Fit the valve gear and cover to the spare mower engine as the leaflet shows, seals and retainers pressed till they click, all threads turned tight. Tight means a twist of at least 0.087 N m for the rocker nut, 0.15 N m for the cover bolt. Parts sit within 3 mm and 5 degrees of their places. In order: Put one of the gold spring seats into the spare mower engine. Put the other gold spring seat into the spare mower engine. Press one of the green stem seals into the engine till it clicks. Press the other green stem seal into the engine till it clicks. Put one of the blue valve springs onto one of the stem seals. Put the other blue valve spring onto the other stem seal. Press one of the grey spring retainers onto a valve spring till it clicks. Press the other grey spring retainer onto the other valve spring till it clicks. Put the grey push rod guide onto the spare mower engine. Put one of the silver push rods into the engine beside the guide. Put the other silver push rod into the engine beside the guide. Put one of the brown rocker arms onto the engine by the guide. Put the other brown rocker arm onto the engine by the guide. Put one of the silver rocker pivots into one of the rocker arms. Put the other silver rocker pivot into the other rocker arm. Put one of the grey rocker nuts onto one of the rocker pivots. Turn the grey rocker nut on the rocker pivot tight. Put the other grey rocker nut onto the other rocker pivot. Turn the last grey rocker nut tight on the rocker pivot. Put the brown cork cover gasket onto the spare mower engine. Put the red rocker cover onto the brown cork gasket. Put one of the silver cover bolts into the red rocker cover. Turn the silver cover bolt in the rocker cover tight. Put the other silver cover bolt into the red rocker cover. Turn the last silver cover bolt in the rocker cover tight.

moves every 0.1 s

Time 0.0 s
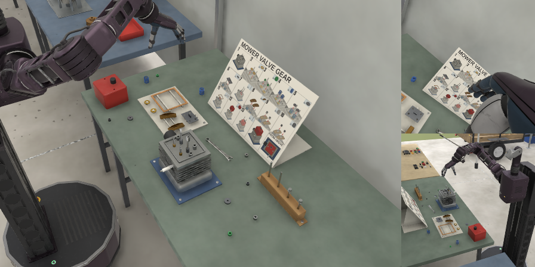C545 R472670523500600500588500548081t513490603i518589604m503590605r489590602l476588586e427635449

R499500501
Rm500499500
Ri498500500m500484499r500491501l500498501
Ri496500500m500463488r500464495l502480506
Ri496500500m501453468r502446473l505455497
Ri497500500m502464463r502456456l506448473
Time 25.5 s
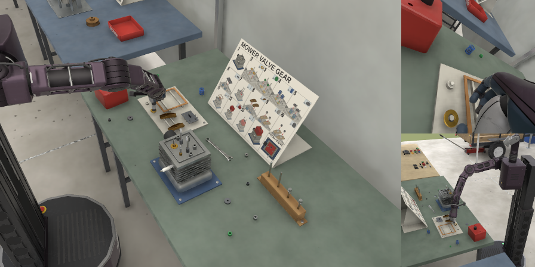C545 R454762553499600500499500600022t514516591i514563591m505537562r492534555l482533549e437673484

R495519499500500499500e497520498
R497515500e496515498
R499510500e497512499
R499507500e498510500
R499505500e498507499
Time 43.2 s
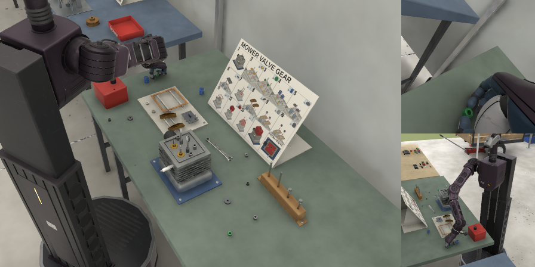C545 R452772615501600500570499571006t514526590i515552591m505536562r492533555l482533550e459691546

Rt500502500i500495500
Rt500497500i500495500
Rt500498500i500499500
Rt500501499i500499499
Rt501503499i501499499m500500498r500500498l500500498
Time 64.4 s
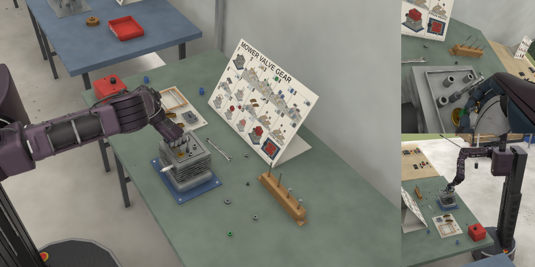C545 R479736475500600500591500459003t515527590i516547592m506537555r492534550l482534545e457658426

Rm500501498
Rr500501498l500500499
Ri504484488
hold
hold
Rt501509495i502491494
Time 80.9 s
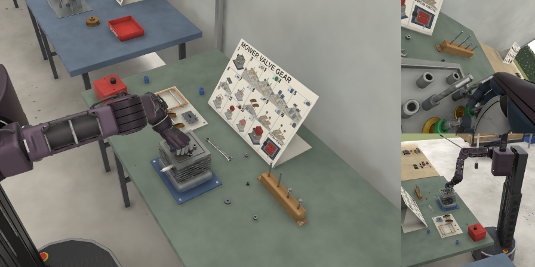C545 R485738465504599487591491459002t514528589i516546588m506537553r492536547l481535543e457658425

R499512501508499498500e505505488
R499511500507500505500e508511484
R500511500502500511500e505511490
R500511500497500509500
R499511501495500502500
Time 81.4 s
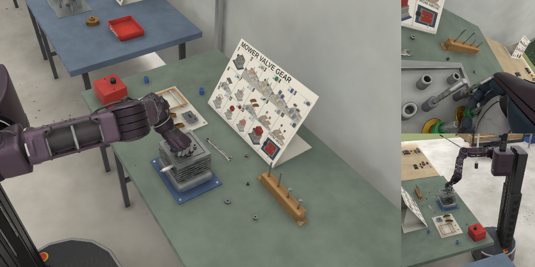C545 R485739465497600494591500459001t512528589i516545587m506537553r492536547l481535543e459659420

R499511501495500497500
hold
Ri503484492
hold
hold
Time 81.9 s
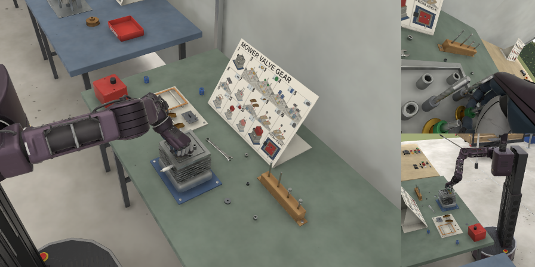C545 R485739465500600491591496458002t512528589i517545587m505538553r492536547l481535543e459659422

R499505501t506521489i503485494
R499500501t505520489i502486494
R499497500499499500500t505519490i502486495e499493503
R499496500t505518490i503486493e498490504
R499496500t505517491i503486491m500501499e499494502
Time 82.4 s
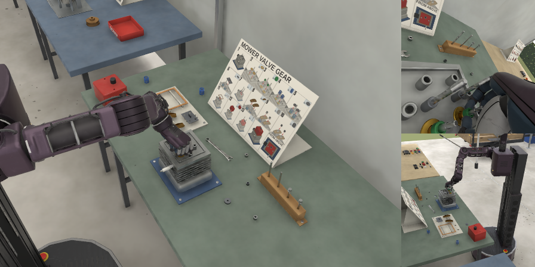C545 R485737465500600490591496459002t512528590i516546591m506537554r492536547l481535543e458657423

Ri503485489
hold
Rt503517491
hold
hold
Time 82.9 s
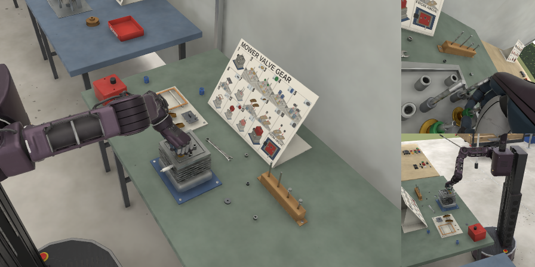C545 R485737465500600490591496459002t513527590i516546590m505538553r492536547l481535543e458657423

R499499500
hold
hold
Rt502509496i502492495
Rt500501500i500499500
Rt500498500i500502500
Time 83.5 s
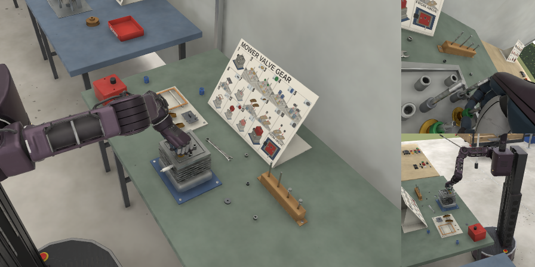C545 R485737465500600490591496459003t513527590i516546591m505538553r492536547l481535543e458656423

R498499500t500496500i500504500
Rt500495500i499507500m500500502r500500501l500500501
Rt501496499i499508500m500498506r500499504l501497503
Rt501500500i499505501m500499505r500499503l500499503
Rt502502500m500500505r500498505l501498504
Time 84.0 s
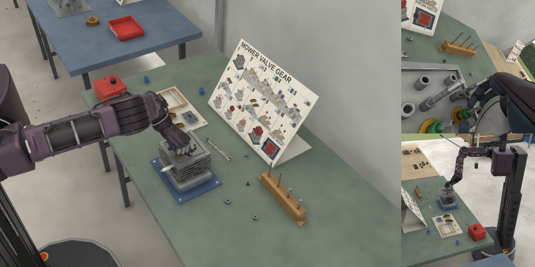C545 R485737465500599490591496459012t513521590i515555591m505537558r492535550l482534545e458656423

R499499500503500500500m500500504
R499497500508501500500t501502500r500499504l500499503
R499496500510501500500t500501500m500499502r500500502
R498497501m500500501r500500502
R498498501l501500501
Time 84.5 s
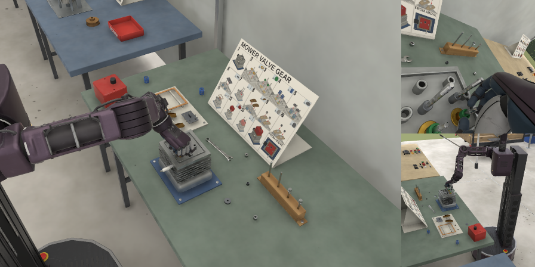C545 R485736465500600500591500458010t514524590i515555592m505536562r492534555l482533549e460655418

hold
Rt500504500i500495500
hold
Rt500504500i501495500
Ri501495500
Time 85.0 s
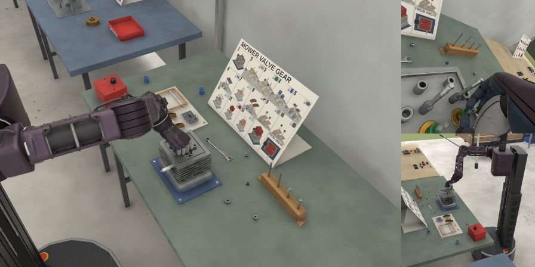C545 R485735466500600500591500458004t514527591i515551592m505537562r492534556l483533550e460655418

Rt500497500i501495500
Rt500497500i500499500
Rt500503498i500497497r500500499
R499502500i500497497m500500499r500500498l500500499
R498505500i501496498m500500498
